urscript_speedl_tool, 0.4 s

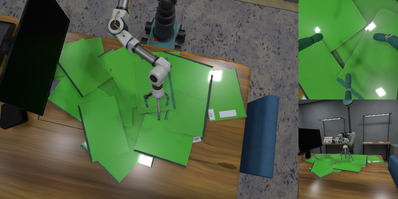R 61 1353 279, 4 89 -46, -8 46 88, 126, tips 0 -69 200, 60 34 200, -61 35 199. Base. Camera 1418, 1 97 25, 100 -1 0

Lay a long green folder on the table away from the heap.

speedl(in_tool([-0.004, -0.037, 0.072, -0.01, -0.01, -0.07]), a=5)
rq_move(71)
set_thumb([0.000, 0.000, 0.000])
set_index([0.000, 0.000, 0.000])
set_middle([0.000, 0.000, 0.000])
set_base([0.000, 0.000, 0.000])
